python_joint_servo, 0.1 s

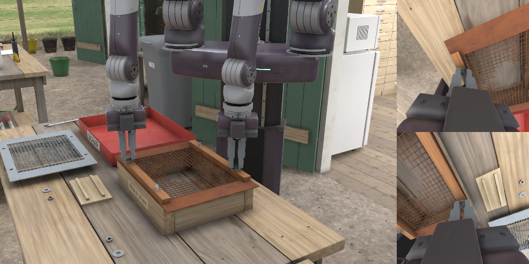R joints 8 37 31 103 3 8 -41, 398 -235 108, 1 0 -100, 49 -87 0, 12. L joints -26 36 35 99 -1 10 39, 373 43 107, 1 0 -100, 22 -98 1, 12. Torso joints 878. Base. Camera 1310 212 532, -90 -26 -34, -27 96 0
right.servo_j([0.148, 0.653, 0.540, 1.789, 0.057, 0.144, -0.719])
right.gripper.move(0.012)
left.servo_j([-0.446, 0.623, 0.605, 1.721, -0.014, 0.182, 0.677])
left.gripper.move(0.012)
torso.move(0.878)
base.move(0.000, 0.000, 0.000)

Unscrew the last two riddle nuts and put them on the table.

right.servo_j([0.146, 0.646, 0.550, 1.782, 0.034, 0.149, -1.219])
right.gripper.move(0.000)
left.servo_j([-0.445, 0.623, 0.601, 1.728, -0.001, 0.173, 1.187])
left.gripper.move(0.000)
